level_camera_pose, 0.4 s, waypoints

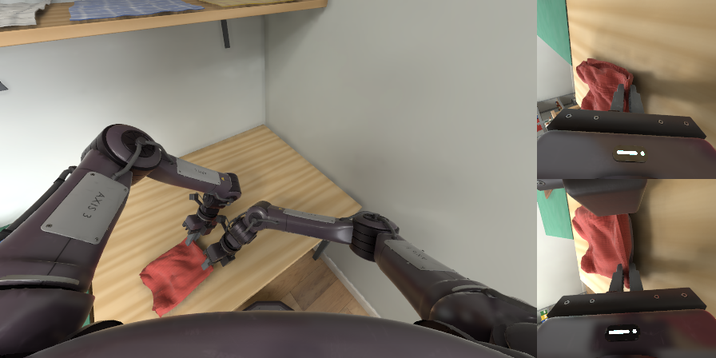R -209 659 168, -65 70 -28, 52 68 51, 9. L -288 659 249, -53 73 -43, 52 68 52, 8. Base. Head 0 50. Camera 1487, 0 77 64, 100 0 0
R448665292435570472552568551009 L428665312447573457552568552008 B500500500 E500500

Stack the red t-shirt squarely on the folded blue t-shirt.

R448663292435571473553567552007 L428663312447574457553567552005
